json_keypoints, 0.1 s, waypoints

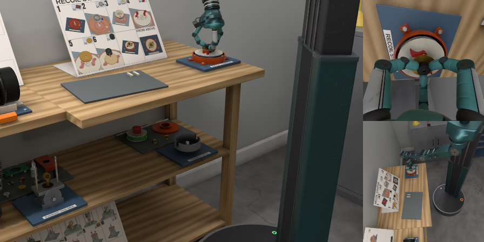R 180 -501 65, 4 -17 -99, 24 -96 17, 24, tips 0 -20 137, 19 11 137, -18 10 138. Base. Camera 351 1373 555, -3 -92 -40, -100 3 2
{"arm": {"points": [174.3, -480.8, 183.1, 174.3, -479.4, 61.0, 184.9, -521.8, 68.6], "thumb": [0.0, -19.6, 137.3], "index": [18.6, 10.7, 136.8], "middle": [-17.8, 10.3, 137.8]}, "base": [0.0, 0.0, 0.000]}

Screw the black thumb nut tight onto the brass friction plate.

{"arm": {"points": [175.0, -482.8, 182.1, 176.7, -488.8, 61.4, 183.2, -517.0, 66.4], "thumb": [0.0, -19.7, 136.3], "index": [17.0, 10.1, 136.4], "middle": [-16.1, 9.0, 136.6]}, "base": [0.2, 0.0, 0.000]}
